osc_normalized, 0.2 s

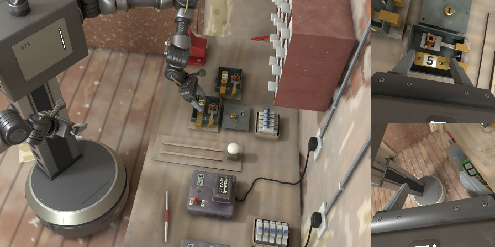R 354 -97 283, -30 69 -66, 94 32 -10, 110. L 520 430 68, 47 31 -83, 55 -84 0, 75. Base. Camera 1265 -528 1431, -41 47 -78, 74 67 1

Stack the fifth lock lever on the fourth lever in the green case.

[0.000, 0.000, 0.000, 0.000, 0.000, 0.000, -1.00, 0.000, 0.002, -0.042, 0.000, 0.000, 0.000, -0.18, 0.000, 0.000, 0.000]
